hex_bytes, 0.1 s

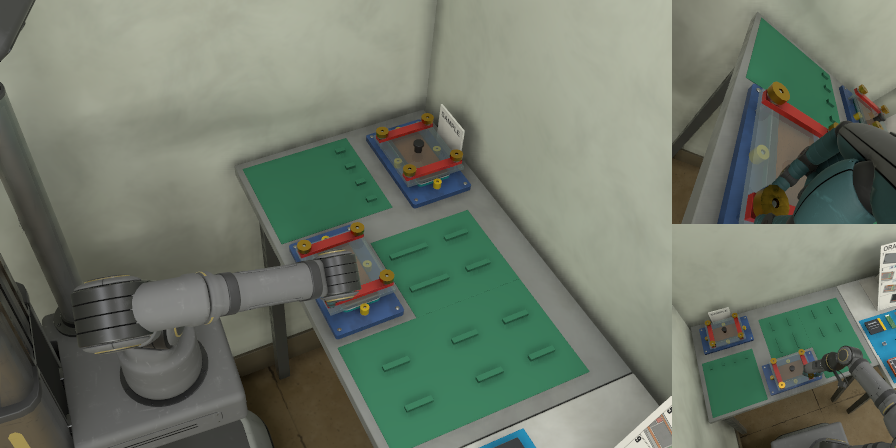R -10 1063 786, 0 100 0, 3 0 100, 8, tips 11 24 104, 13 53 105, 6 36 59. Base. Camera 1923, 0 75 66, 100 0 0

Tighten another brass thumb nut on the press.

8058088007FD8038A9FFF7FE7EA8207FD811816800800800800800800
